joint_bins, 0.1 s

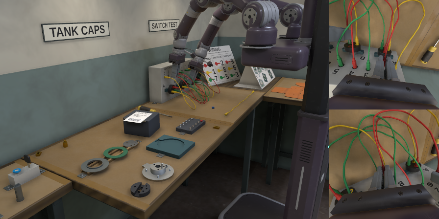R joints -3 73 2 76 50 30 -48, 567 -74 96, 12 39 -91, -15 92 37, 9. L joints -16 53 27 56 -7 35 31, 582 55 157, 17 3 -99, -16 99 0, 9. Torso joints 841. Base. Camera -377 1215 468, 63 -70 -32, -75 -66 -2

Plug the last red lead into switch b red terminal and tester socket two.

128 131 126 125 124 131 132 0 128 129 127 127 128 129 129 0 128 128 128 128
